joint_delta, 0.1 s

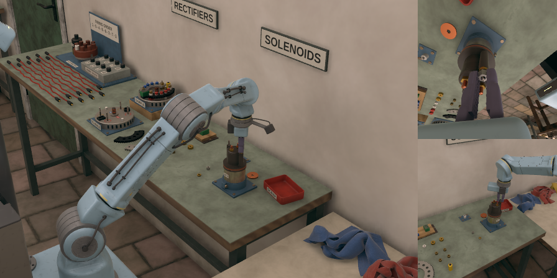R joints 17 44 42 73 -55 88 -136, 653 53 164, 0 0 -100, -70 -71 0, 11. Torso joints 489. Camera -399 -1164 1080, 53 70 -48, 79 -61 -1

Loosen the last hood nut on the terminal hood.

R503501504501497501471489
